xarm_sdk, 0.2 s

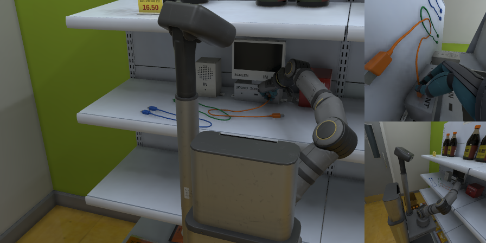R 534 90 40, 68 1 -74, -2 100 0, 0, tips 17 31 105, 15 44 106, 6 38 53. Base. Camera -854 -177 593, 83 37 -42, 39 -92 -4
arm.set_servo_cartesian([534.2, 90.4, 39.6, -180.0, 42.6, -178.9])
arm.set_gripper_position(0)
arm.move_thumb(17.4, 30.7, 104.7)
arm.move_index(15.4, 43.9, 105.9)
arm.move_middle(5.7, 37.7, 53.1)
base.move(0.0, 0.0, 0.0)

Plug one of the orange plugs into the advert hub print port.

arm.set_servo_cartesian([542.7, 88.6, 34.8, -180.0, 43.1, -179.2])
arm.set_gripper_position(3)
arm.move_thumb(14.5, 48.6, 97.9)
arm.move_index(16.7, 25.8, 97.9)
arm.move_middle(5.7, 37.9, 53.2)
base.move(0.1, 0.0, 0.0)
